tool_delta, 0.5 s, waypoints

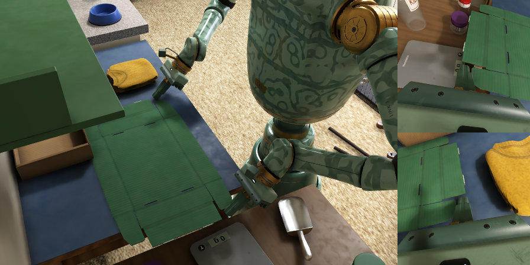R -154 864 1125, -65 69 -30, -43 -1 90, 0. L 76 865 632, -65 69 -31, -43 0 90, 0. Base. Camera 879, -1 68 73, 100 1 0

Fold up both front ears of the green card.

R499488501500499500501 L498511502 B500500500
